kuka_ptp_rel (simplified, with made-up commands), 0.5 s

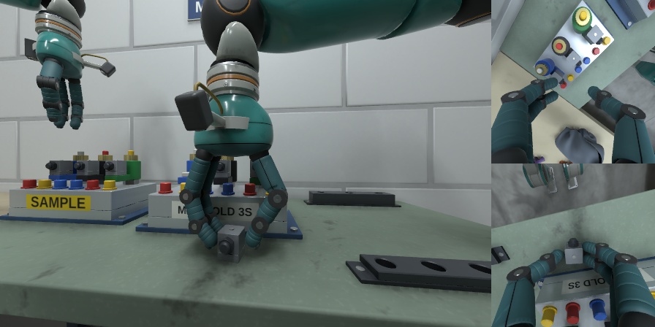R joints 134 38 -87 112 106 -77 21, 368 43 28, 0 0 -100, 17 99 0, 28, tips 0 -24 145, 12 22 147, -12 22 147. L joints 130 98 -76 96 -70 109 -110, 463 397 194, 1 0 -100, -77 -63 -1, 45, tips 0 31 145, 12 -31 147, -12 -31 146. Torso joints 371. Base. Head 6 0. Camera 183 9 106, 99 10 0, 10 -99 0

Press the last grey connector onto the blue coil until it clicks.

R: PTP_REL {A1 -0.07, A2 -0.01, A3 0.12, A4 -0.03, A5 -0.09, A6 -0.13, A7 0.03}
R: GRIP(7.6)
R: SET_thumb({thumb_x 0.0, thumb_y 4.4, thumb_z -1.2})
R: SET_index({index_x 0.0, index_y -4.3, index_z -1.2})
R: SET_middle({middle_x 0.0, middle_y -4.8, middle_z -1.2})
L: PTP_REL {A1 0.11, A2 -0.03, A3 0.07, A4 -0.08, A5 0.00, A6 0.14, A7 0.01}
L: GRIP(45.4)
